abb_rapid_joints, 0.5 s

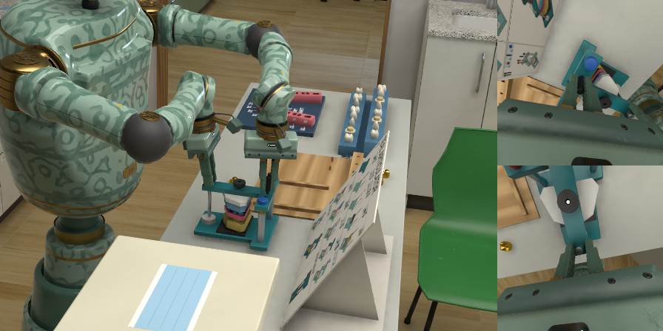R joints 90 15 -94 119 107 -108 128, 357 0 129, 17 3 -98, 20 -98 0, 19. L joints 97 9 -96 79 124 -102 37, 497 3 145, 0 0 -100, -90 -44 0, 10. Torso joints 360. Base. Camera 1062 -1510 974, -34 83 -44, 92 40 4
T_ROB_R: MoveAbsJ [89.9,14.8,-93.6,118.8,106.9,-107.9,127.6], vmax, fine, tool0;
T_ROB_R: g_MoveTo 18.9;
T_ROB_L: MoveAbsJ [96.6,9.1,-96.0,78.9,123.5,-101.5,37.2], vmax, fine, tool0;
T_ROB_L: g_MoveTo 10.4;
Set_torso [360.2];
Set_base [0.0,0.0,0.0];

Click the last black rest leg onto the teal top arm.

T_ROB_L: MoveAbsJ [95.7,9.4,-96.4,80.1,122.1,-100.5,37.8], vmax, fine, tool0;
T_ROB_L: g_MoveTo 0.4;
Set_base [0.0,-0.1,0.0];
